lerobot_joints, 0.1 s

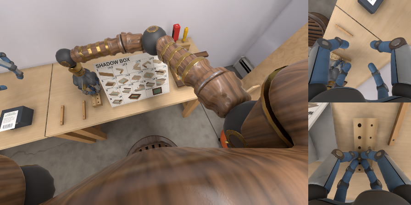R joints -9 80 -97 73 82 -81 34, 600 270 58, 0 0 -100, 65 76 -1, 17, tips 0 -19 179, 18 0 179, 0 18 179, -19 0 179. L joints 81 99 -86 102 99 -92 -78, 596 561 304, 0 0 -100, 16 99 0, 85, tips 0 53 179, 53 0 179, 1 -52 178, -52 0 178. Torso joints 323. Base. Camera 95 -11 745, 40 -11 -91, -26 -97 0
{"right_j1.pos": -9.0, "right_j2.pos": 79.7, "right_j3.pos": -96.6, "right_j4.pos": 73.0, "right_j5.pos": 82.0, "right_j6.pos": -80.8, "right_j7.pos": 33.9, "right_grip.pos": 9, "right_thumb_x.pos": 0.0, "right_thumb_y.pos": -18.7, "right_thumb_z.pos": 179.1, "right_index_x.pos": 17.9, "right_index_y.pos": 0.2, "right_index_z.pos": 179.1, "right_middle_x.pos": 0.1, "right_middle_y.pos": 18.1, "right_middle_z.pos": 179.1, "right_ring_x.pos": -18.7, "right_ring_y.pos": 0.1, "right_ring_z.pos": 179.2, "left_j1.pos": 80.7, "left_j2.pos": 98.5, "left_j3.pos": -86.1, "left_j4.pos": 101.9, "left_j5.pos": 99.0, "left_j6.pos": -91.9, "left_j7.pos": -77.6, "left_grip.pos": 44, "left_thumb_x.pos": 0.0, "left_thumb_y.pos": 52.6, "left_thumb_z.pos": 178.5, "left_index_x.pos": 52.7, "left_index_y.pos": 0.0, "left_index_z.pos": 178.6, "left_middle_x.pos": 0.6, "left_middle_y.pos": -52.2, "left_middle_z.pos": 178.3, "left_ring_x.pos": -52.4, "left_ring_y.pos": 0.1, "left_ring_z.pos": 178.1, "t1.pos": 322.9, "forward.pos": 0.0, "left.pos": 0.0, "turn_left.pos": 0.0}

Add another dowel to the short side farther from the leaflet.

{"right_j1.pos": -9.1, "right_j2.pos": 79.3, "right_j3.pos": -96.8, "right_j4.pos": 72.6, "right_j5.pos": 81.5, "right_j6.pos": -80.5, "right_j7.pos": 33.7, "right_grip.pos": 9, "right_thumb_x.pos": 0.0, "right_thumb_y.pos": -18.9, "right_thumb_z.pos": 179.3, "right_index_x.pos": 18.0, "right_index_y.pos": 0.2, "right_index_z.pos": 179.0, "right_middle_x.pos": 0.1, "right_middle_y.pos": 18.3, "right_middle_z.pos": 179.4, "right_ring_x.pos": -18.7, "right_ring_y.pos": 0.1, "right_ring_z.pos": 179.4, "left_j1.pos": 80.7, "left_j2.pos": 98.5, "left_j3.pos": -86.1, "left_j4.pos": 101.9, "left_j5.pos": 99.0, "left_j6.pos": -91.9, "left_j7.pos": -77.6, "left_grip.pos": 44, "left_thumb_x.pos": 0.0, "left_thumb_y.pos": 52.7, "left_thumb_z.pos": 178.5, "left_index_x.pos": 53.1, "left_index_y.pos": -0.4, "left_index_z.pos": 178.6, "left_middle_x.pos": 1.2, "left_middle_y.pos": -52.3, "left_middle_z.pos": 178.2, "left_ring_x.pos": -52.2, "left_ring_y.pos": 0.0, "left_ring_z.pos": 178.1, "t1.pos": 323.0, "forward.pos": 0.1, "left.pos": 0.0, "turn_left.pos": 0.0}
